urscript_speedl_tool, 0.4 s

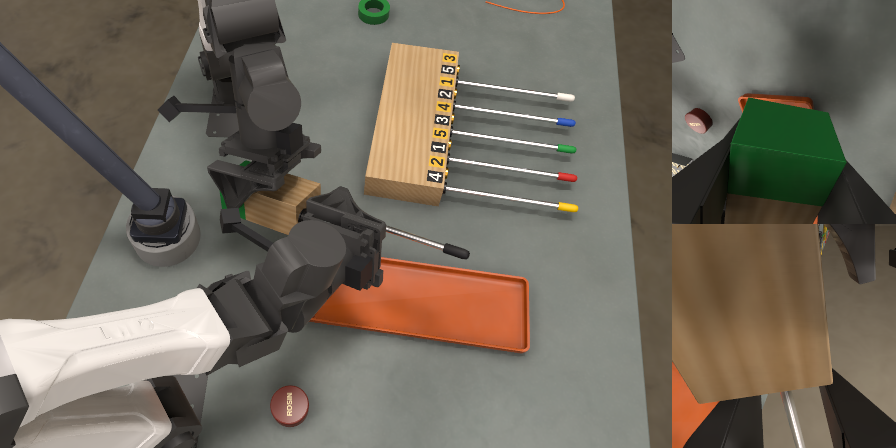R 10 636 412, 51 32 79, -1 -92 38, 42. L -118 659 450, 5 91 -40, 49 33 81, 60. Camera 781, 1 85 52, 100 -1 0

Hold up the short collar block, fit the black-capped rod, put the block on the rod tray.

speedl(in_tool([0.012, 0.002, -0.037, -0.01, 0.03, -0.01]), a=5) # right
rq_move(113) # right
speedl(in_tool([0.000, 0.000, 0.000, 0.00, 0.00, 0.00]), a=5) # left
rq_move(86) # left
